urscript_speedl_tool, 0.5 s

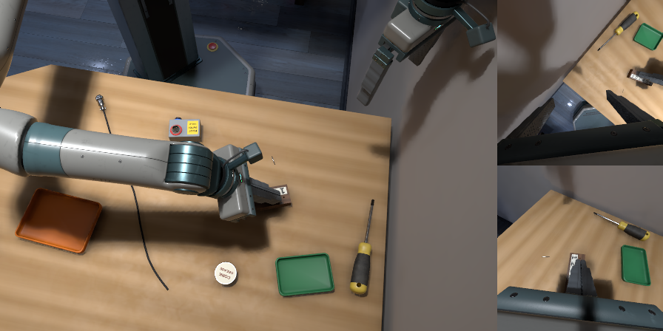R 55 783 258, 56 82 9, 16 0 -99, 1. L 265 607 432, 0 100 0, -77 0 -63, 128. Camera 1625, 1 92 39, 100 -1 0

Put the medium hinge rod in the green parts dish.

speedl(in_tool([0.014, -0.001, -0.020, 0.00, 0.00, 0.00]), a=5) # right
rq_move(255) # right
speedl(in_tool([0.000, 0.000, 0.000, 0.00, 0.00, 0.00]), a=5) # left
rq_move(0) # left
